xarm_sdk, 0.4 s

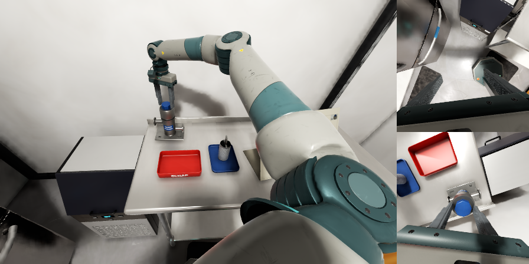R 748 -335 1148, 0 -1 -100, 90 43 0, 63. L 351 396 1255, 5 1 -100, -3 -100 -2, 128. Base. Head -40 44. Camera 102 -12 1595, 56 -48 -68, -64 -77 2
right.set_servo_cartesian([748.5, -334.7, 1147.5, -179.9, 0.3, 115.5])
right.set_gripper_position(419)
left.set_servo_cartesian([351.3, 396.0, 1254.8, -179.1, -3.0, -1.6])
left.set_gripper_position(850)
base.move(0.0, 0.0, 0.0)
head.move(-39.6, 43.8)

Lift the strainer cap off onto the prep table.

right.set_servo_cartesian([748.0, -335.1, 1147.3, -180.2, 0.0, 61.3])
left.set_servo_cartesian([352.0, 396.5, 1255.9, -179.1, -3.1, -1.5])
base.move(0.0, -0.1, 0.0)
